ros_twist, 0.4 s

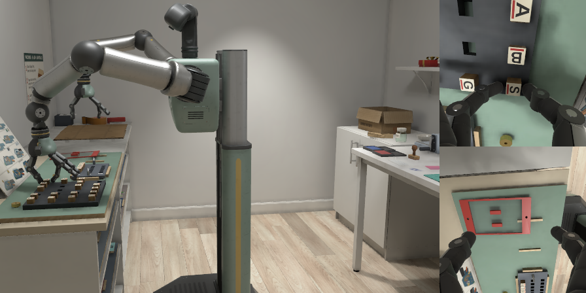R 511 -411 202, -1 -1 -100, -100 -1 1, 100, tips 0 -59 145, 23 101 130, 0 58 147, -23 102 129. L 579 164 50, -6 1 -100, 100 0 -6, 24, tips 0 22 145, 23 -103 129, 0 -20 146, -23 -102 129. Base. Camera 216 1772 454, -15 -97 -19, -99 16 0

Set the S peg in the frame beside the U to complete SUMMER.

right_twist: {linear: {x: 0.000, y: 0.000, z: 0.000}, angular: {x: 0.00, y: 0.00, z: 0.00}}
right_gripper: {position: 0.100}
right_thumb: {thumb_x: 0.000, thumb_y: 0.000, thumb_z: 0.000}
right_index: {index_x: 0.000, index_y: 0.000, index_z: 0.000}
right_middle: {middle_x: 0.000, middle_y: 0.000, middle_z: 0.000}
right_ring: {ring_x: 0.000, ring_y: 0.000, ring_z: 0.000}
left_twist: {linear: {x: 0.001, y: 0.002, z: -0.001}, angular: {x: 0.00, y: 0.00, z: 0.00}}
left_gripper: {position: 0.021}
left_thumb: {thumb_x: 0.000, thumb_y: -0.007, thumb_z: 0.000}
left_index: {index_x: 0.000, index_y: 0.000, index_z: 0.000}
left_middle: {middle_x: 0.000, middle_y: 0.006, middle_z: 0.000}
left_ring: {ring_x: 0.000, ring_y: 0.000, ring_z: 0.000}
cmd_vel: {linear: {x: 0.000, y: 0.000}, angular: {z: 0.000}}
